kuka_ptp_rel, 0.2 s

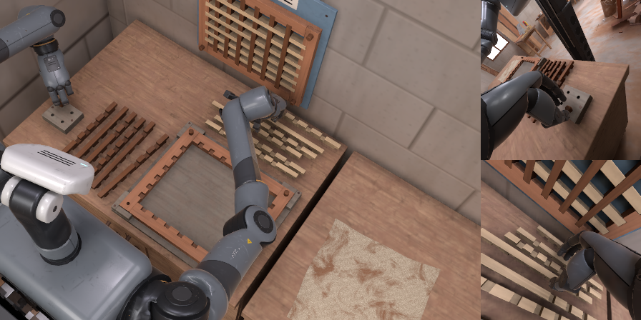R joints 60 10 -54 51 29 -63 51, 726 2 925, -9 -1 -100, 100 2 -9, 50, tips 17 13 123, 27 80 125, 6 80 125, -13 40 66. L joints 25 81 -36 77 119 -96 -121, 422 500 940, 0 -1 -100, 47 88 0, 18, tips 17 -29 123, 25 -64 124, 6 -64 125, -13 -40 66. Torso joints 737. Base. Camera -75 -387 2264, 43 24 -87, 59 -81 7

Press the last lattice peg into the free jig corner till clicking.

R: PTP_REL {A1 0.07, A2 -0.08, A3 -0.03, A4 -0.17, A5 0.03, A6 0.05, A7 -0.02}
R: GRIP(49.9)
L: PTP_REL {A1 0.10, A2 -0.15, A3 -0.03, A4 -0.40, A5 -0.11, A6 -0.18, A7 -0.23}
L: GRIP(18.5)
